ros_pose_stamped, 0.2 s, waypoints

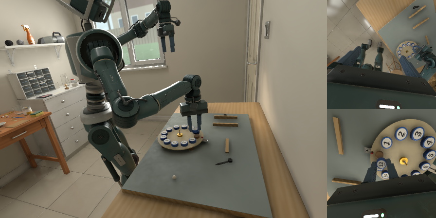R 364 -399 81, -1 0 -100, -97 26 1, 28. L 410 -76 412, 0 0 -100, 0 -100 0, 110. Base. Camera 29 -1015 453, 29 89 -36, 93 -35 -13
right_pose: {position: {x: 0.3636, y: -0.3992, z: 0.0805}, orientation: {x: 0.609, y: -0.793, z: -0.002, w: 0.004}}
right_gripper: {position: 0.0284}
left_pose: {position: {x: 0.4097, y: -0.0758, z: 0.4120}, orientation: {x: 1.000, y: 0.001, z: 0.000, w: 0.000}}
left_gripper: {position: 0.1100}
base: {forward: 0.0000, left: 0.0000, turn_left: 0.000}

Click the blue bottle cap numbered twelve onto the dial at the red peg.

right_pose: {position: {x: 0.3629, y: -0.4120, z: 0.0760}, orientation: {x: 0.533, y: -0.846, z: 0.002, w: 0.005}}
right_gripper: {position: 0.0000}
left_pose: {position: {x: 0.4096, y: -0.0757, z: 0.4118}, orientation: {x: 1.000, y: 0.001, z: 0.000, w: 0.000}}
